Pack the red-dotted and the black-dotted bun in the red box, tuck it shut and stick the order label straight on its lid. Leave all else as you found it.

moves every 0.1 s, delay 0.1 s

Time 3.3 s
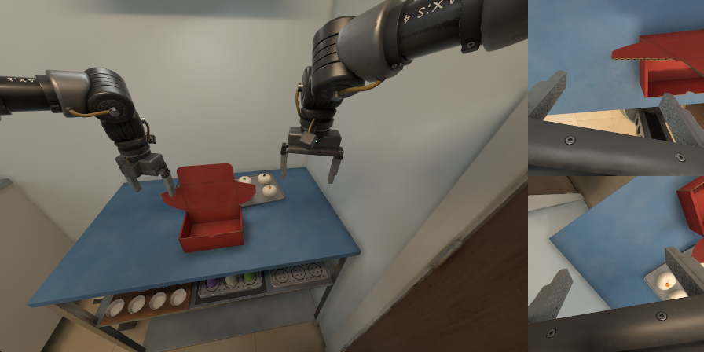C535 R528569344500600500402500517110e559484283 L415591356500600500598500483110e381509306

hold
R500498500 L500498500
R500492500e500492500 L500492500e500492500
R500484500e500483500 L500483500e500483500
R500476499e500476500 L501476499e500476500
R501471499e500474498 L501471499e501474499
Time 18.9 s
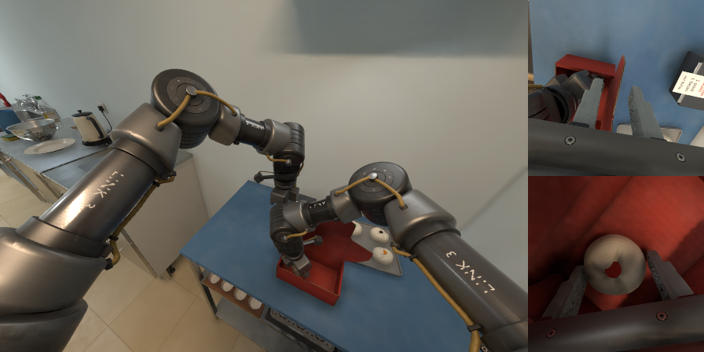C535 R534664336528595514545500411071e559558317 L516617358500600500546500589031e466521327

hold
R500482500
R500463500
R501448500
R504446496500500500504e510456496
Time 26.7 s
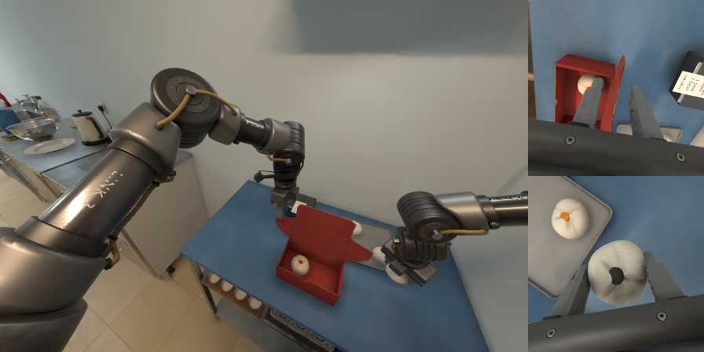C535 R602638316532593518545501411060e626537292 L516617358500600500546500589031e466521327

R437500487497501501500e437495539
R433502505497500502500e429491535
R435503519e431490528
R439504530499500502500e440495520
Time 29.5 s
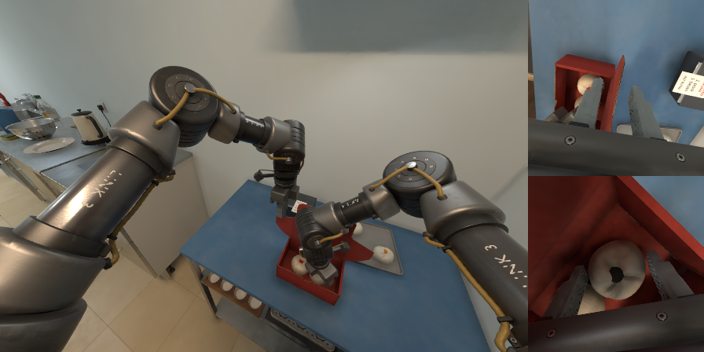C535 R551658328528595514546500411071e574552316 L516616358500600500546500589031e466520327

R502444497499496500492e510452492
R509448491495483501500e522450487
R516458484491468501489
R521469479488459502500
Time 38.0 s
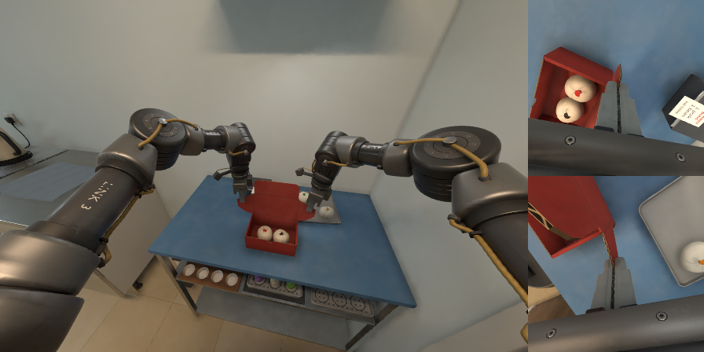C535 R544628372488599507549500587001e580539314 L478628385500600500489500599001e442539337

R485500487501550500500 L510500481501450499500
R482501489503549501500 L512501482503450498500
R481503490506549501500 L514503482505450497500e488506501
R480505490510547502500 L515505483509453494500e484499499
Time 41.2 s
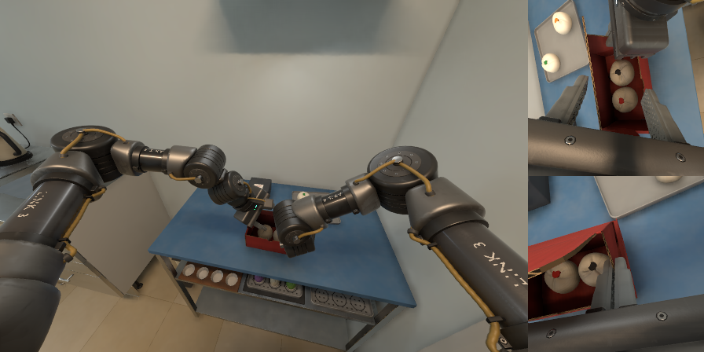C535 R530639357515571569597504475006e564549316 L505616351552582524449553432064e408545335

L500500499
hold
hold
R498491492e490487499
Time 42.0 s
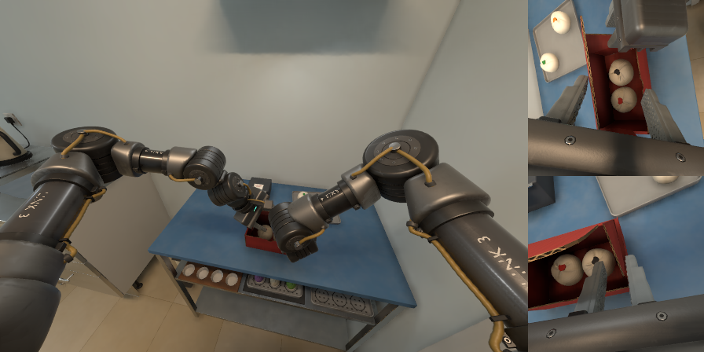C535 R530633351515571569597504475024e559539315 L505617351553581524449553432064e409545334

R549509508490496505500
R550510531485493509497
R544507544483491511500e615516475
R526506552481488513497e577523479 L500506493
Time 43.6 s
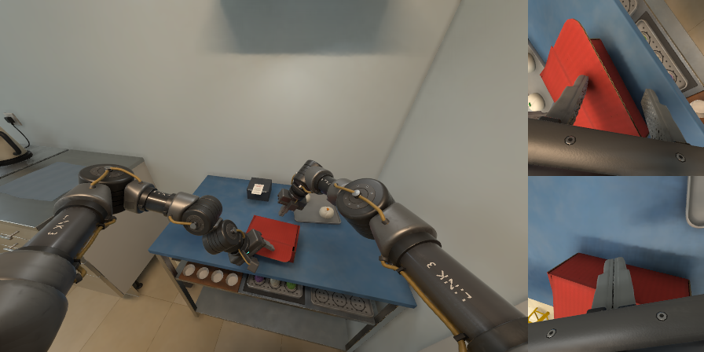C535 R517649385462592507592538499000e555567315 L501647336553581524423558474064e406569333

hold
hold
hold
R507501495500507500500 L495496494500505500500
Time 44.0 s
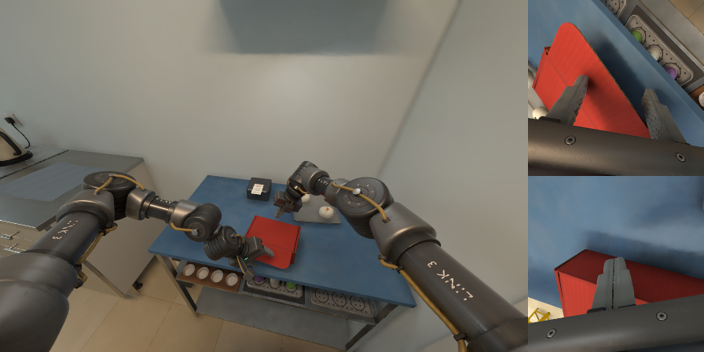C535 R514650384462592508592538499000e554567316 L500652336553581524419557486064e405573333

R513500489500513500500 L491493489500510500500
R512498485500511500500 L491497489500511500500
R503497485500505500500 L495505493500507500500
R498499490 L498515498500504500500
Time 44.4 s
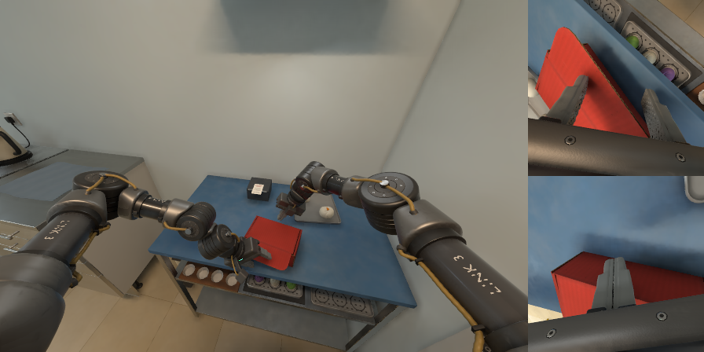C535 R517650381463592513592538488000e567563316 L497650333555581519418557494064e400571331

L499519503
L501519508
L503514511
R501500499 L504508513
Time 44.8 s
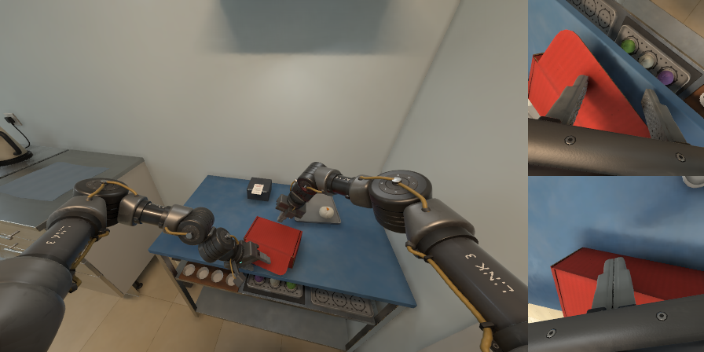C535 R517650378463592513592538487000e570563316 L497656333556581517418557497064e400576330

L505501513
L504490510
L503478508e504482505
L503472508e503476506
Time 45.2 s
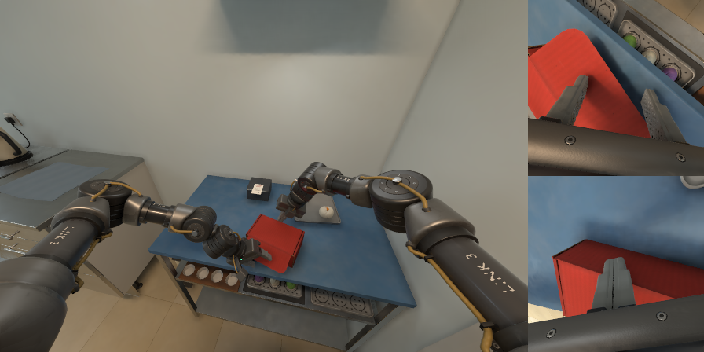C535 R517650378464592513591538487000e570562316 L498656337556581517418557497064e401574331

L504470509e503474506
L505473512
L506475515
L506479518
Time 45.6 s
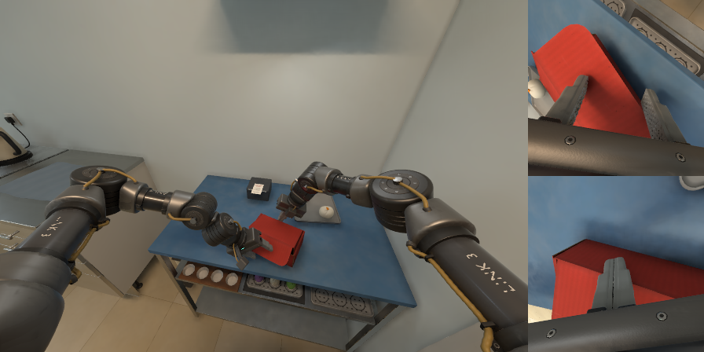C535 R517649379464592514592538487000e570562317 L499646340556581516418557497064e402567332

L506483519
L506489518
L506493515499496500500
L507497507491485497500
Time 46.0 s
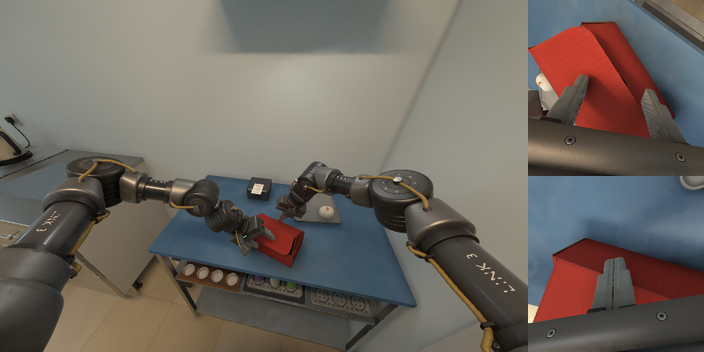C535 R517649379464592513592538487000e570562317 L501640346556581516418557497064e404562333

L508500498482472495500
L509503492476464493500
L510504490476464493500e510510502
L506508491483476495500e506508501
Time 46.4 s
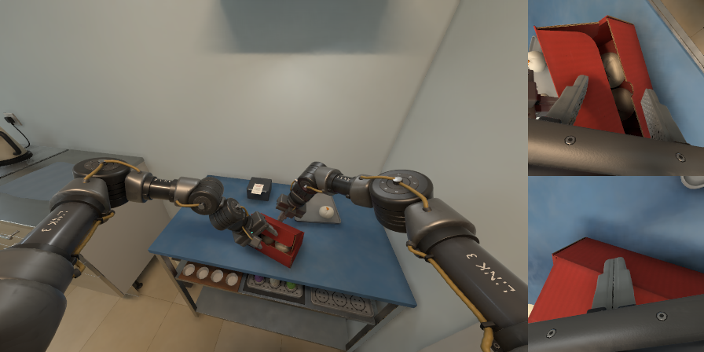C535 R517649378464592513592538487000e570562317 L505639346556581517428558462064e406564334

L502511493493489498500
L498516494
L498516494
L498516494
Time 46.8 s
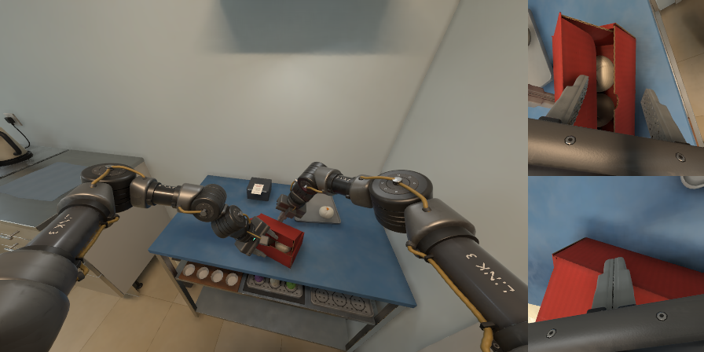C535 R517650378464592513591538487000e570562317 L506643343556581517440554440064e407568334

L498511493
L497493491
L497475491
L500470506
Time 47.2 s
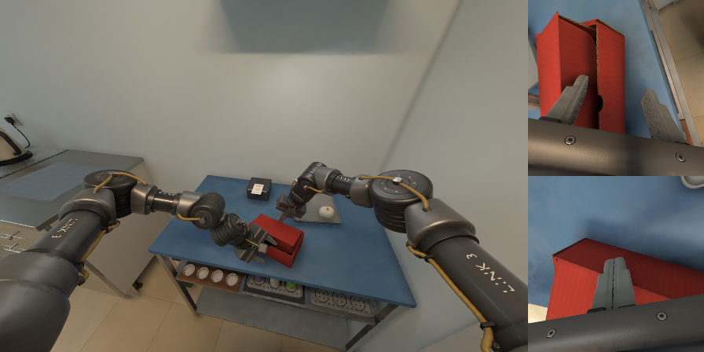C535 R517650378463592513591538487000e570562316 L504647339555581517440553440064e406571333

L502479520
L502499523
L499517517
L497530509e501519498
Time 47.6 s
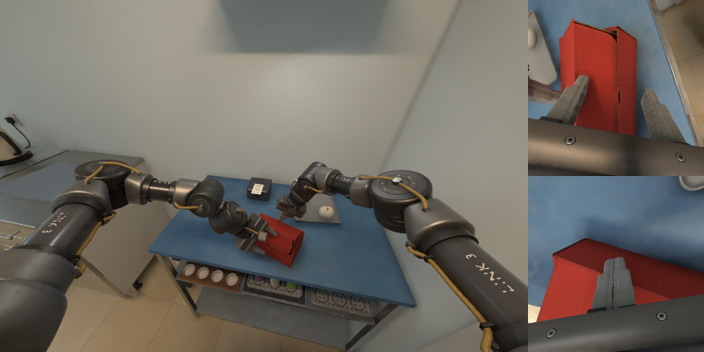C535 R517650379464592514591538486000e570563317 L505638343556581517440554441063e406565334

L496533506e502519498
L497530506
L500523508
L501513510
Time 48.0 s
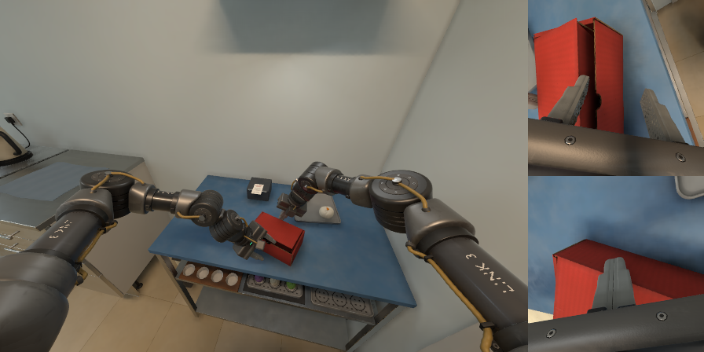C535 R518649381465592516592538486000e570563317 L504649342557581515439554442062e405572333

hold
L501503511
hold
hold
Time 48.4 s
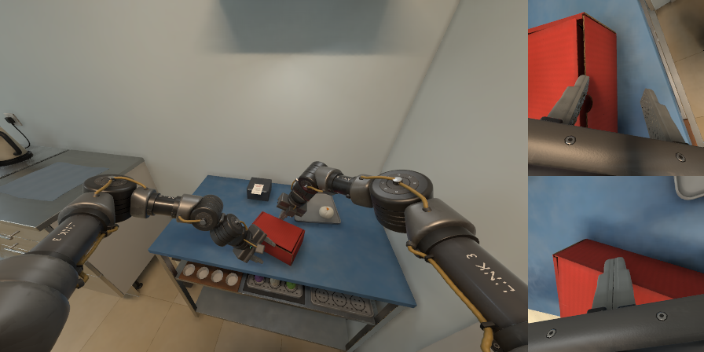C535 R518649381465592516592538486000e570562317 L504652342557581515439554442062e405574333

R497503495 L499498503
R499502499 L497493498
R501501500 L497484505
L497479514
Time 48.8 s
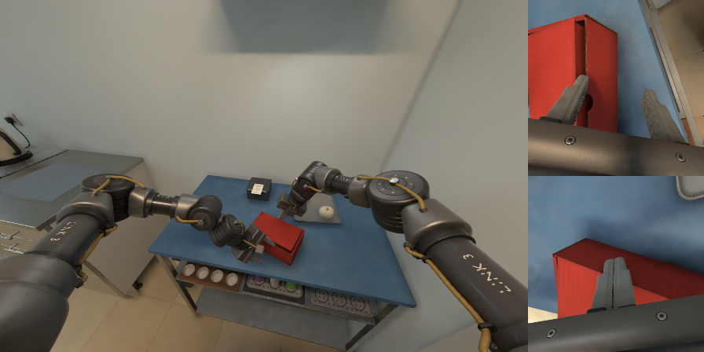C535 R518650381464592514591538486000e569563316 L503650341556581517440554441064e404574332

L498483515
hold
hold
L501500505500498500500
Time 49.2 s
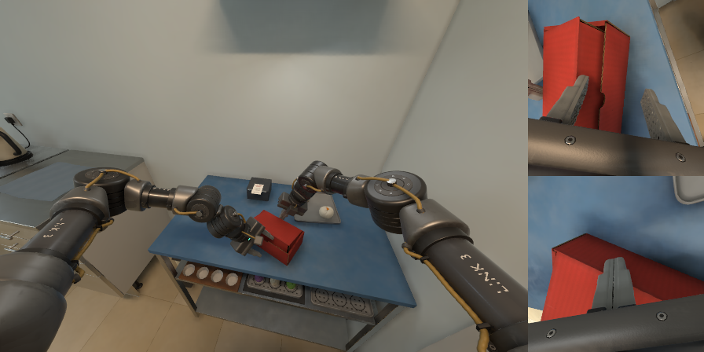C535 R519650382464592514591538486000e568563317 L502645344556581517440553441063e403569333

hold
hold
hold
hold
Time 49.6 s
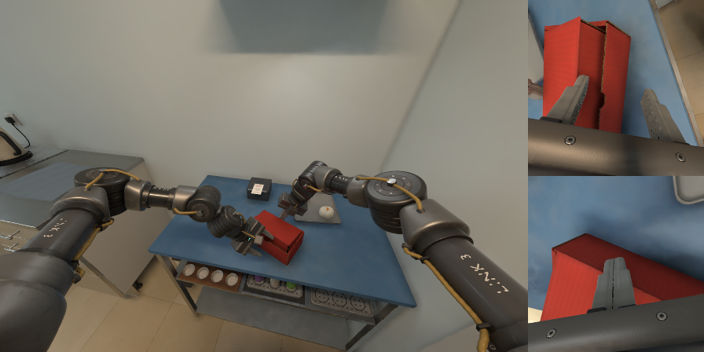C535 R519650382464592514591538486000e568563317 L502645344556581517440553440063e403569333

R494501497 L502501504
R490501498 L504501503
R487501499 L506501503
R485501499 L507501503
R485501498 L507501503
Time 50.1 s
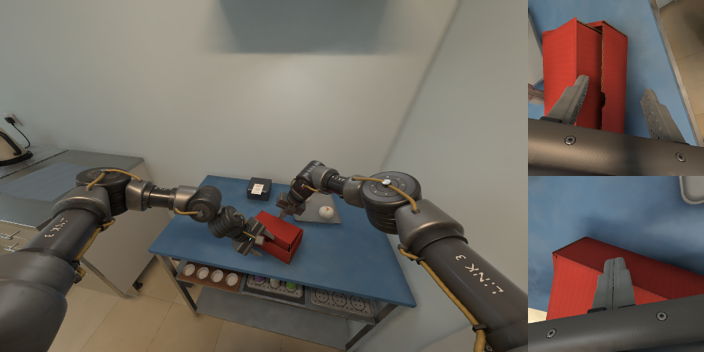C535 R517650383464592514592538486000e565564317 L503645344556581517440553440063e404569333

R486501497 L506501504
R489501497 L505501504
R492501497 L503501504
R496501499 L500501498
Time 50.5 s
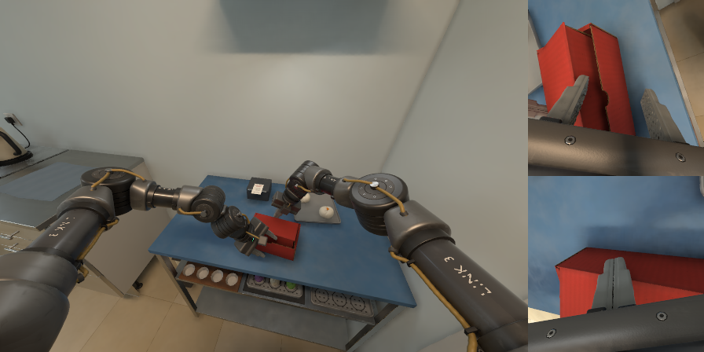C535 R512650383464592514591538487000e559565316 L505645344556581517440553441063e407570334

R498501502 L498501492
L497501491e499498500
hold
hold
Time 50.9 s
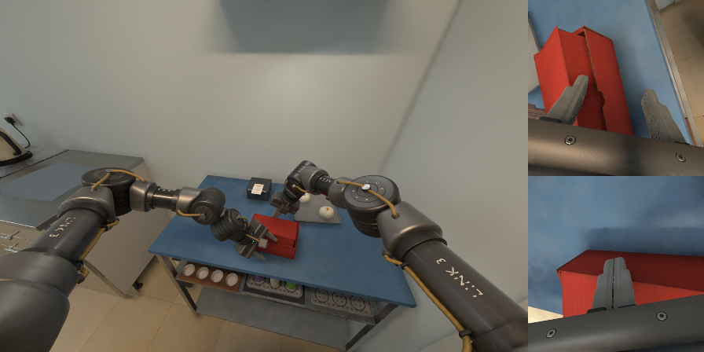C535 R512650384463592513591538487000e556566316 L505645342556581517441553440064e406570334

hold
hold
hold
L500487499
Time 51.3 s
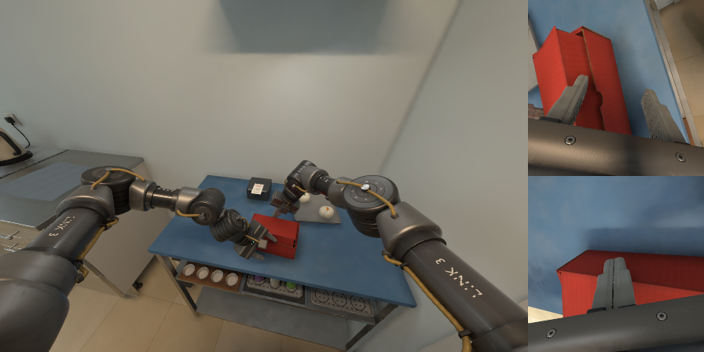C535 R512650384463592513591538487000e556566316 L504645341555581518441553440064e406569334

L500476501
L503481518500497500500
L505498533500495500500
L504514527500496500500
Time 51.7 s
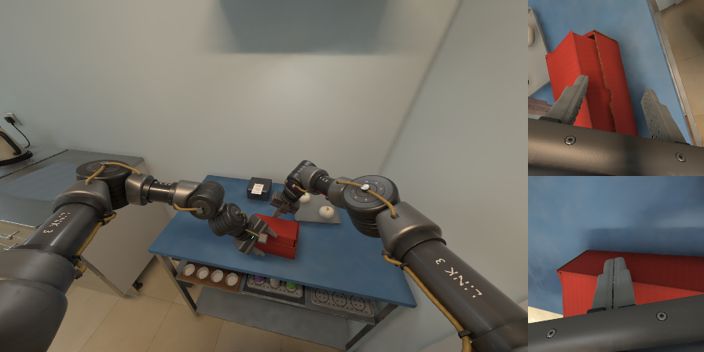C535 R512650384463592513591538487000e556566316 L505639343555581518441554439064e406565334

L500522509
L498525496e500515498
R500499499 L498523494
L499520496
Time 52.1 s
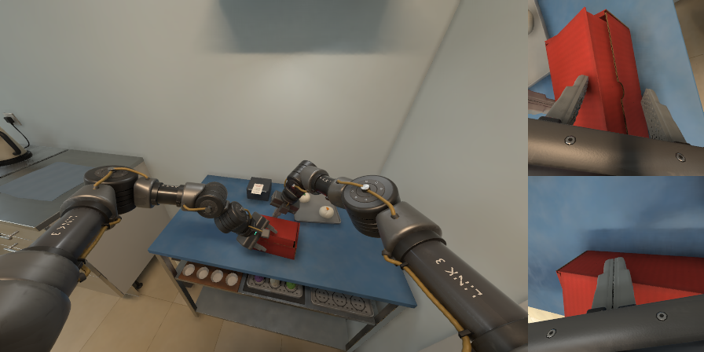C535 R512650384463592513591538487000e556566316 L505646349555581520444553437064e408570334

L500517498
L500510500
hold
hold
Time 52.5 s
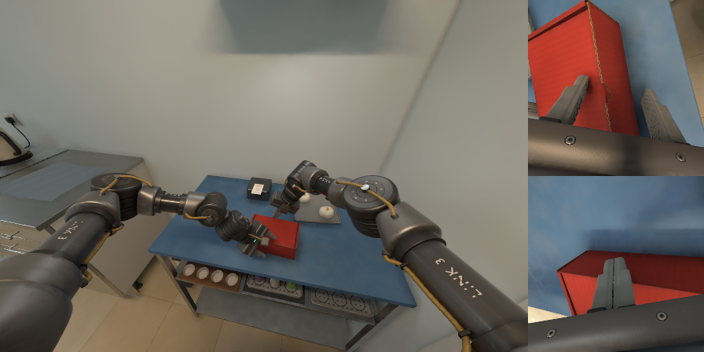C535 R512650384463592513591538487000e556566316 L505652349555581520444554437064e408574333

L500502499
L500504499
hold
hold
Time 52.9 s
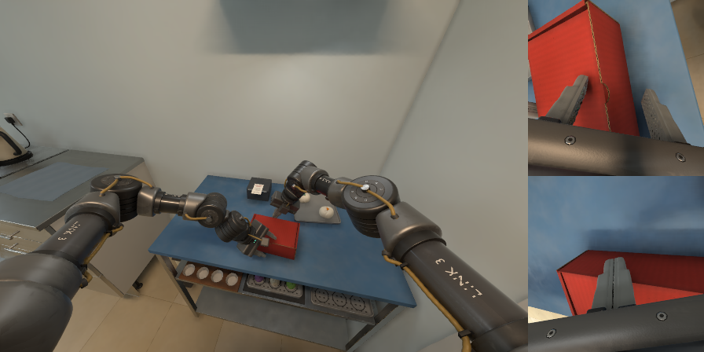C535 R512650384463592513591538487000e556566316 L505652349555581521444554437064e408575333

hold
R502500500 L501504499 B501500501
R504500498500501500500 L502504497 B502500504
R505500496 L503503495 B504500508
R506501494500501500500 L504503493498501501500 B506500513
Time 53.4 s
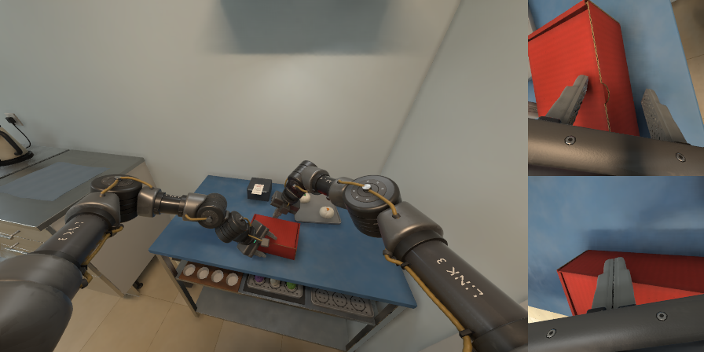C535 R512650384463592513591538487000e558565317 L506653349556580521444555438065e408575334

R507500492500501500500 L504504491499502501500 B508500517
R510500490500502500500 L506504490499502501500 B509500519
R513500488500503500500 L508504488499503501500 B510500521
R517500487500503500500 L512503487498503502500 B511500522
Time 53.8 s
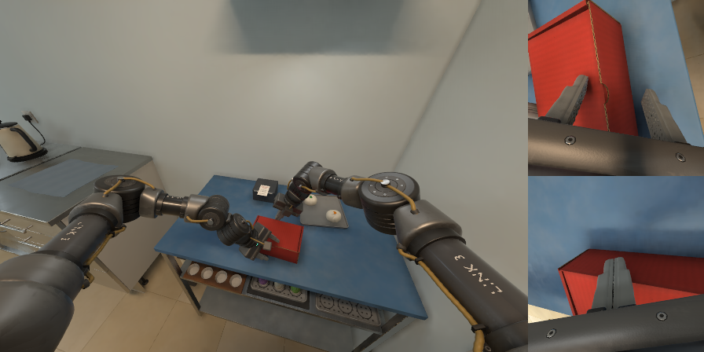C535 R515650380464592514591538485000e566564317 L508652345556580520443555439065e410576334

R520500487500504500500 L514503487499503502500 B511500521
R521500487499504500500e531493496 L514504488499504502500 B510500519
R521501488499504500500 L514504489499504501500 B508500517
R519500489500503500500 L513504490499503501500 B507500514
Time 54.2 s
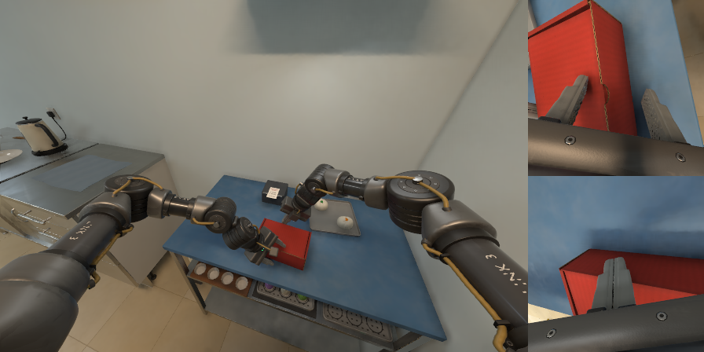C535 R522650375464592516590538480000e579562316 L514652340557581517440555442064e414576335

R517500492500503500500 L512504492499503501500 B505500509
R515500495500503501500 L511504495 B502500504
R514501497 L512504496499503501500
R511500497500502500500 L510503496
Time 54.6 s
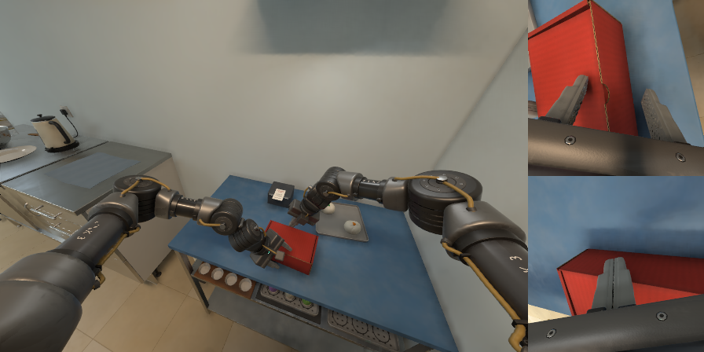C535 R529650371465592517589538476000e589561314 L519653337558580515438555444064e419577335

R508500498 L507503497499502502500e511496503
hold
hold
R500500501 L501504499
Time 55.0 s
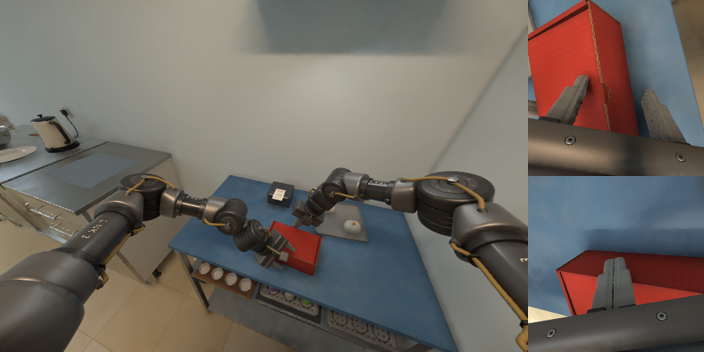C535 R533650371466592518589538475000e592561313 L521652337557581514436554446064e422576337

hold
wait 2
R511489506500503501500 L496489502499500500492
R520477512501509501500 L491476504498499499480
R516472523503521504500 L487465508495498498500
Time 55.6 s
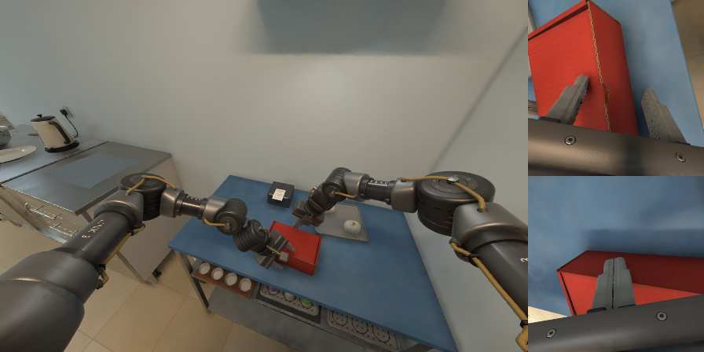C535 R533649371465592518589538474000e592560313 L520652337557581513436554445064e422576336

R502478529504532506514 L484465510491498498468
R489485535505538510500 L483472521485495495500
R482490536506540512522 L483482531478493494485
R479494536507540515500 L484491537473492493500
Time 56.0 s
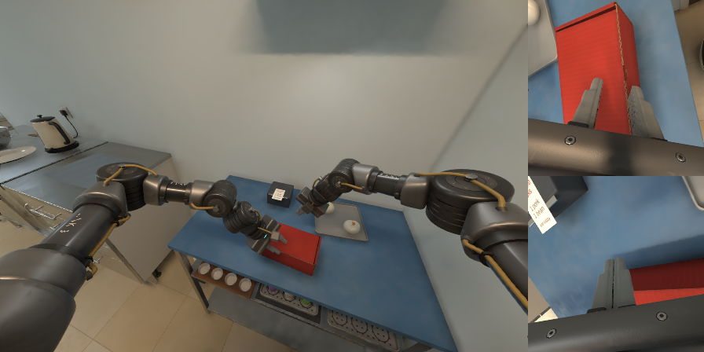C535 R536639382468588535570547446003e595559312 L515639342560580507441550437032e412568336

R479493535507538517512 L486493537472492494480e496499499
R479494534508537519500 L487495536472492495500
R477495531509536520505e476524503 L487494536472493496500
R473502523509534521500e475529501 L488495533473494498500
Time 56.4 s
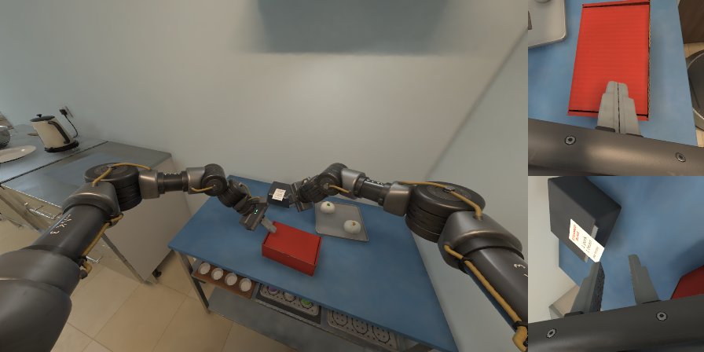C535 R528637396475577558522563426030e589568313 L509636356567573486452527416000e410567335

R471507515509528520500e477530499 L489496528477495499500
R480508506506517514500 L494497517486497499500
R492503501503507506500
L500499500
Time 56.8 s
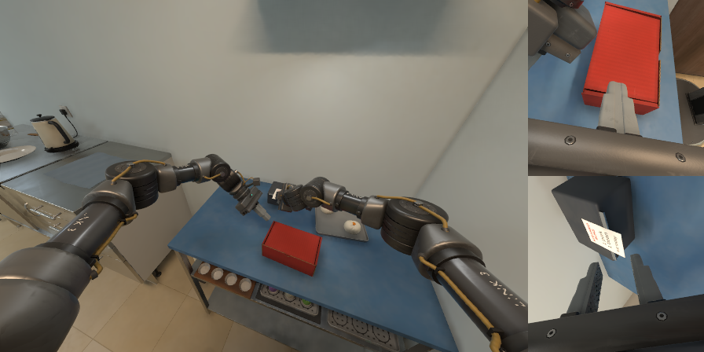C535 R518639402482565574477570433035e580578313 L505634367570564469459500409000e420568337

R500499499
hold
R498505505
R495511514500499500500
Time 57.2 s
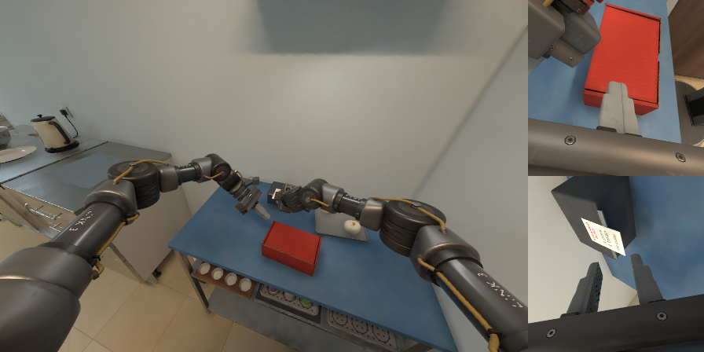C535 R518638403482564575476571433035e580579313 L505634367570564468459500409000e420568338

R493516519
R492515519
R493515517
R495514516
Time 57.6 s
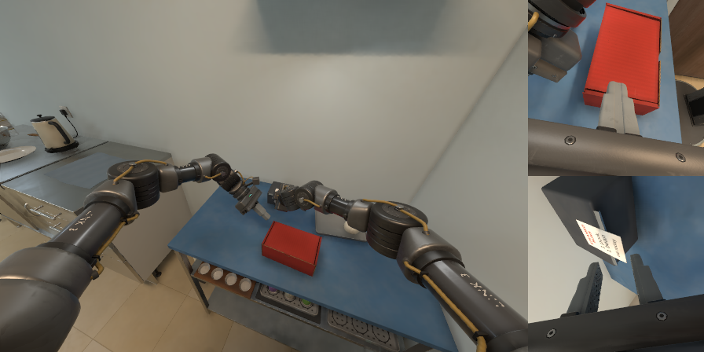C535 R516644409482564574476570433035e571581313 L505634367570564469459500409000e420568337

R497510514501499500478
R500503509
R501498505500500500500
hold
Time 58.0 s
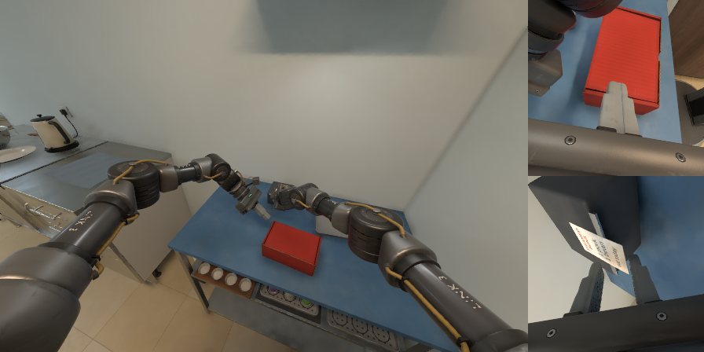C535 R514648415481564574477571433024e562584313 L505634367570564469459500409000e420568337

R502498503500501500487
R500501501500500500500
hold
hold
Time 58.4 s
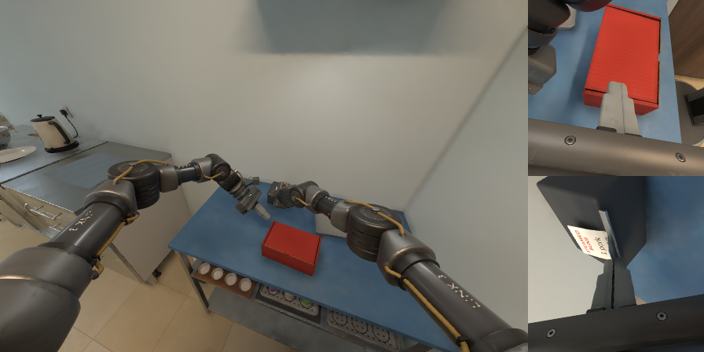C535 R515646416482564575476571434000e561583313 L505634367570564469459500409000e420568338

R499504499
hold
hold
R499492498
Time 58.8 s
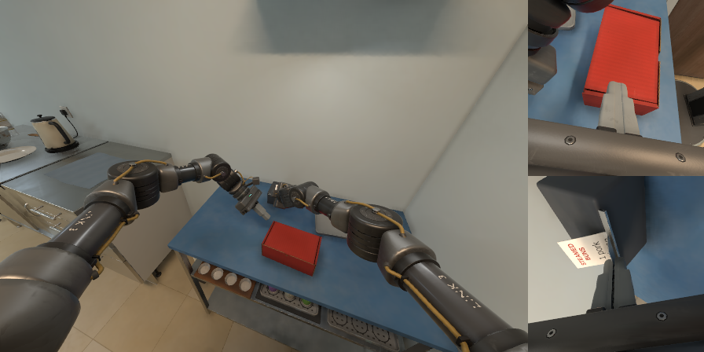C535 R515646416482563575476571434000e561583313 L505634367570564469459500409000e420568338

R498479496
R497463494
R497459487500501500500
R500466470e536481502
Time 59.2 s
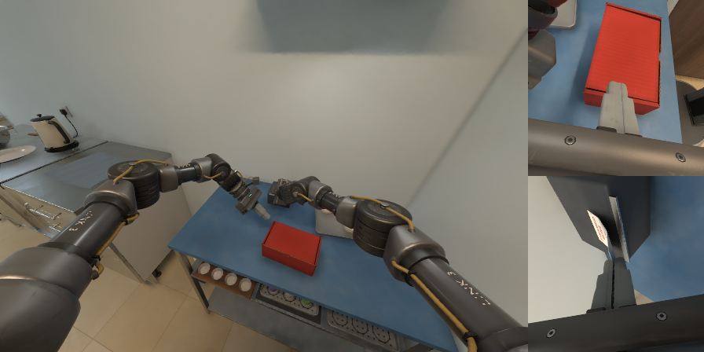C535 R514639414481564574476571433000e566579314 L505634367570564468459500409000e420568337

R504477453500502500500e545488498
R509489441
R512498436499502500500
R514503433499503500500
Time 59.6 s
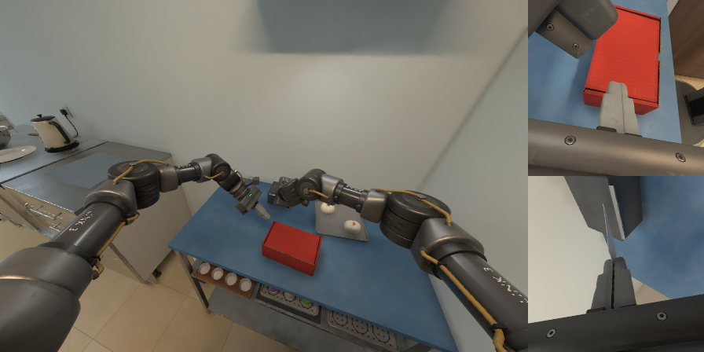C535 R515628398483564575475571434000e582574314 L505634367570564468459500409000e420568337

R514504432e529512489
R513504432500503500500e522510492
R513504433e511508494
R512503438500502500500e499494501
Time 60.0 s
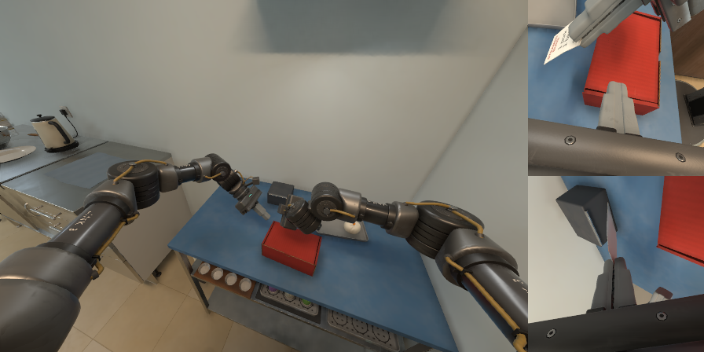C535 R520629372486564576473571435000e594578309 L505634367570564468459500409000e420568337

R511503448499502500500e487476508
R507502468e486476509
hold
R501502498499501499500
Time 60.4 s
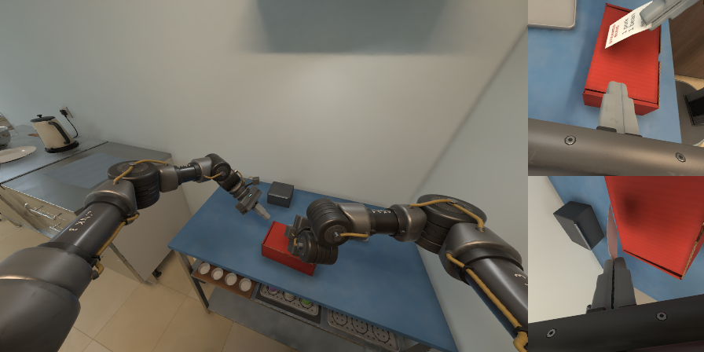C535 R524630352487563576471571436000e593573311 L505634367570564468459500409000e420568338

hold
hold
hold
R498510499e500502500
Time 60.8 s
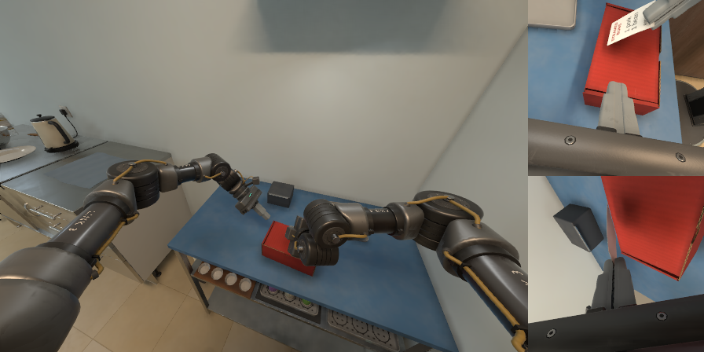C535 R524630351488564576471571435000e591572312 L505634367570564468459500409000e420567337

R497519499e498502499
R496524496e494500501
R496520494e492498502 L503501499
R496517492e493501502 L518505495
